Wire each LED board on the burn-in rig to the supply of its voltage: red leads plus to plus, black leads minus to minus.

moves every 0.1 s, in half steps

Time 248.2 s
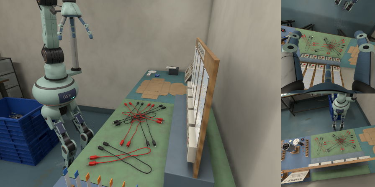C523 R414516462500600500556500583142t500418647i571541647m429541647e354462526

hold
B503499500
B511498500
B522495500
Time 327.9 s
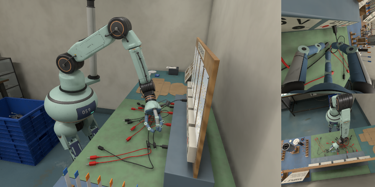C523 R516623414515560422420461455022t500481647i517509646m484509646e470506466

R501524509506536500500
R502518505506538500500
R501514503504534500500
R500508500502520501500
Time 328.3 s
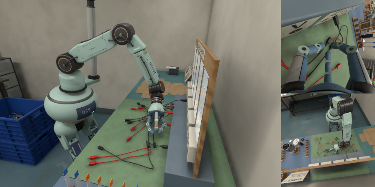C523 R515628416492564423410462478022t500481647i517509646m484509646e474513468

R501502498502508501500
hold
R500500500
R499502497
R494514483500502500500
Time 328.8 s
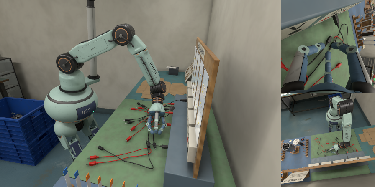C523 R515628416491564424410462479022t500481647i517509646m484509646e475514467

R490526469500506500500
R493528467
R495524474
R495516479
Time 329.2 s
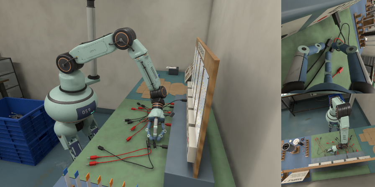C523 R513634409488564424409462482022t500481647i517509646m484509646e476519463

R496506477
R496502477
R497502480
R497504484
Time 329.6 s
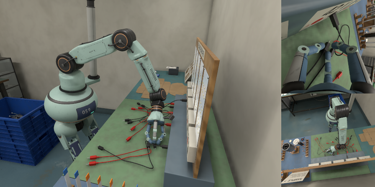C523 R513635405489564424409462482022t500481647i517509646m484509646e475520460

R498504489t500505500i496498500m504498500
R498504493
R499506497t500505500i496498500m504498500
Rt500501500i496498500m500500501
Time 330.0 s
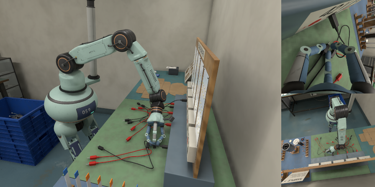C523 R512636403489564424409462482015t500485647i513508647m487508647e475521459

R501506498t500499500i496498500m499500500
Rt500502499i498499499m502498499
R498504499t500506497i494497496m507495496
R498504499t500510495i490494493m512492493
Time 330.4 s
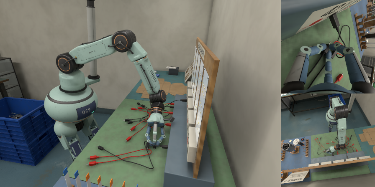C523 R512636403489564424409462482011t500486646i509506645m488509646e476521459

R498502499t500511495i490494493m513491492
R500494500i493496496m511490493
R501486503i495497497
R502478507m511489493
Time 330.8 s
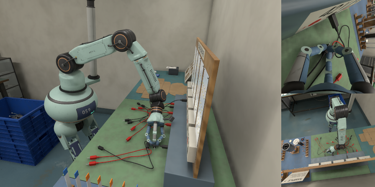C523 R512635403489564424409462481005t500488646i504502642m489509646e475520459

R501474509i497498499
R500482506
hold
hold
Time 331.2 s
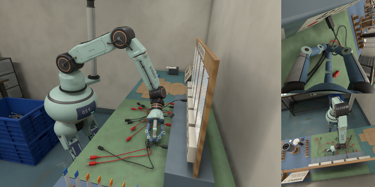C523 R512631404489564424409462481005t500488646i503502642m489509646e474517460

hold
R500496506497486501500t500516491i490495493m518484486
R498494512494470500500t500522486i483491486m525480478
R497494518494464500500t500523486m526479478
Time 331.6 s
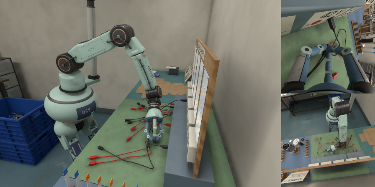C523 R513630406500562421413461470003t500488645i502502641m489508646e474515461

R499494521494464500500
R504490523494464498500t500523486i484491487m526479478
R506486524494464498500m526479477
R507484520493464497500
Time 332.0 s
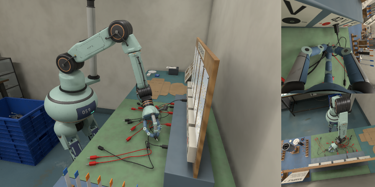C523 R514628411523558422424460449002t500489645i502502641m489508646e471510463

R509484516493462497500
R508486512494462498500i485491488m525478478
R508488512494464498500
R508494514493464495500
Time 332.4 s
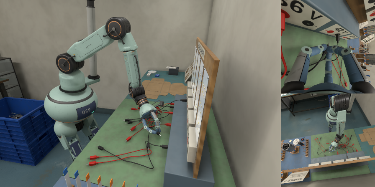C523 R517625414545553428440459431002t500488646i501501641m489508646e469506461

R508500518493464495500
R509504521495464496500
R512506524496464494500
R514506520496462494500t499522486i486492489m525478478
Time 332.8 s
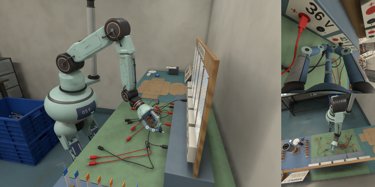C523 R520625420565549442459458419002t500488646i501501641m489508646e468508457

R515506516496462494500
R513506511496464494500
R512506507496464494500t499523485m525477477
R510504502498462493500t499523485i487493490
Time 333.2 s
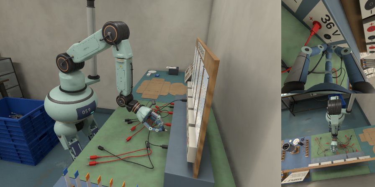C523 R523626423580544460481456412002t500488646i501501641m489508646e467511449

R507502498498464493500
R503502497498478495500
hold
R502500501500498500500
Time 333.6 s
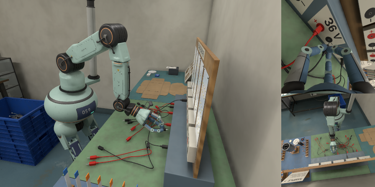C523 R524627423586542471491456411002t500488646i501501641m489508646e465513442

Rt499524485i488493491
hold
Rt499524484m525476476
Rt499523484
R502500501500500504500t499523485i489494492m525476477
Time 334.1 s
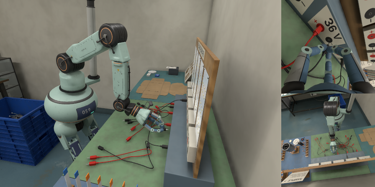C523 R524627423586542471492456410002t500488646i501501641m489508646e465513442

R506500502502500511500t499523485
R507502503504500512500t499524484m526476476
R511500500t499524484
R514500497t499525483m526476475
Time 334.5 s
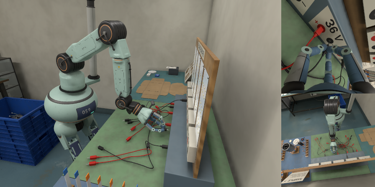C523 R526627423583548472494457410002t500488645i501501641m489508646e464510444

R516500497t499524484
R517502496t499524484m525476476
R519502494t499524484
R524502492t499524484m526475475
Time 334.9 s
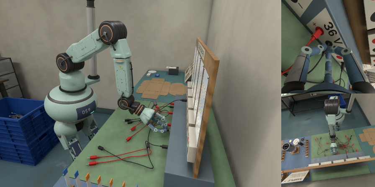C523 R529627423583548472495457410002t500488645i501501641m489508646e465511445

R527502491t499524484i490494493m525476476
R524502492t499524484i490495494m525476477
Rt500523486i483490486m528483478
R510502495
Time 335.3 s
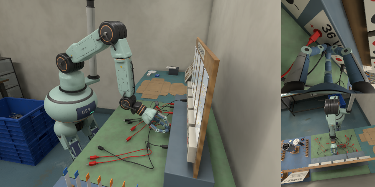C523 R531627422583548472495458410002t500488645i501501640m489507645e465511445

R503502497
R498502499
hold
hold
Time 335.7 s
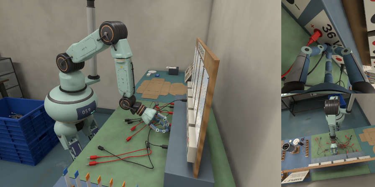C523 R531627422583548472495457410002t500488645i501501641m489508645e465511445

R503502497t500517490i487492489m521485485
Rt500506497i495497497m508495496
Rt500499500i501501500m499500500
R501500498500504500500t500497500i503502500m497502500
